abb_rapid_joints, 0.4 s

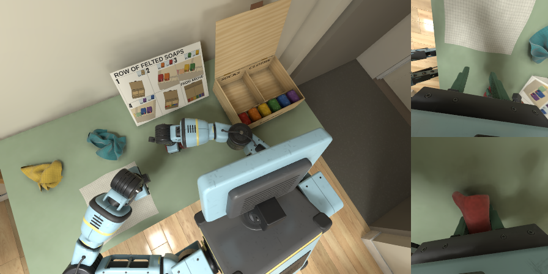R joints 118 -15 -93 50 87 -102 -9, 529 74 837, -8 -25 -96, 96 -28 0, 35. L joints 121 65 -67 124 -77 103 -31, 415 285 986, 6 -9 -99, 100 -4 6, 46. Torso joints 343. Base. Camera 268 181 1868, 21 -23 -95, -49 -87 10
T_ROB_R: MoveAbsJ [118.5,-14.7,-93.0,50.3,87.1,-101.6,-9.1], vmax, fine, tool0;
T_ROB_R: g_MoveTo 34.6;
T_ROB_L: MoveAbsJ [121.1,65.1,-66.5,124.4,-77.2,103.0,-30.9], vmax, fine, tool0;
T_ROB_L: g_MoveTo 46.1;
Set_torso [343.4];
Set_base [0.0,0.0,0.0];

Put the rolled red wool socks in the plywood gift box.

T_ROB_R: MoveAbsJ [118.4,-14.7,-93.0,50.2,87.0,-101.5,-9.1], vmax, fine, tool0;
T_ROB_R: g_MoveTo 30.3;
T_ROB_L: MoveAbsJ [121.1,65.1,-66.5,124.4,-77.1,103.1,-30.9], vmax, fine, tool0;
Set_base [0.1,-0.2,0.0];
